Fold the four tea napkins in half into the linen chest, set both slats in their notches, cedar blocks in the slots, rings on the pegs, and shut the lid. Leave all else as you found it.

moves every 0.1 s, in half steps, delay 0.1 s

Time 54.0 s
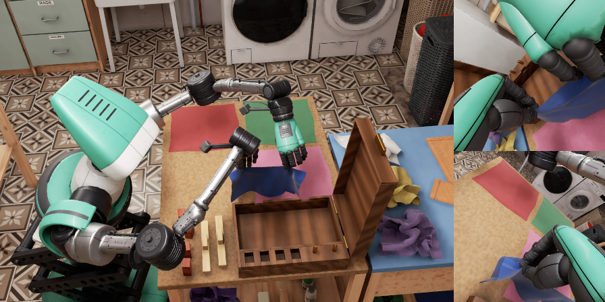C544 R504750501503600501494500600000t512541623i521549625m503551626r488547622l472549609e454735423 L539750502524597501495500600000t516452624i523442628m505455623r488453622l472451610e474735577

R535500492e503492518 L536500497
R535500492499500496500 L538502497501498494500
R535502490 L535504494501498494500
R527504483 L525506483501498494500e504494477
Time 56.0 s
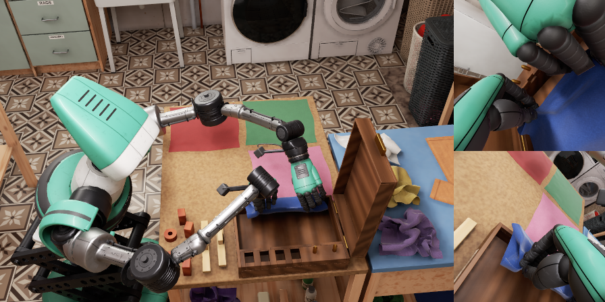C544 R515766473508599491494509599000t512541623i521549625m503551626r488547622l472549609e451741411 L550766475532595492497509600000t516452624i523442628m505455623r488453622l472451610e479742560

R501522482496500501500 L501522482496500501500
R499520482496500501500 L499520484496502499500
R499518484496500499500 L499518484
R499516486 L499516486498502498500
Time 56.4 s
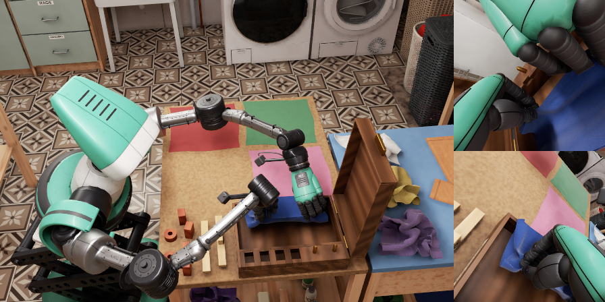C544 R515771468508599488494513599000t512541623i521549625m503551626r488547622l472549609e449744408 L550771471532594489497512599000t516452625i523442628m505455623r488453622l472451610e480745558

R500512488498500500500 L500514488498500500500
R499508494 L501508494498500500500
R500502498
hold
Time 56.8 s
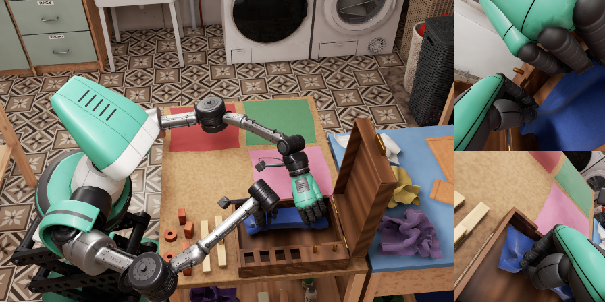C544 R515773467507599487494514599000t512541623i521549625m503551626r488547622l472549609e449745407 L550773469531594488498513599000t516452625i523442628m505455623r488453622l472451610e480747557

hold
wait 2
R499502496 L499502496
R498504490498500498500 L500506490498500500500
R499508486496500499500 L501510486496500501500
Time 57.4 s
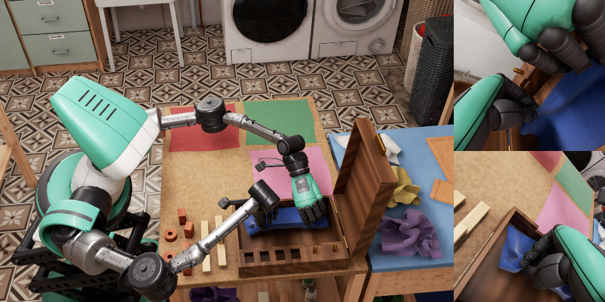C544 R515774466508599486494514599000t512541623i521549625m503551626r488547622l472549609e449745406 L550774468531594488498514599000t516453625i523442628m505455623r488453622l472451610e480747556

R499510484 L501510484496502499500
R501512482496502501500 L501512482496502499500
R500514480496502499500 L500514480
R500514478496500499500e494498491 L500514478496502499500
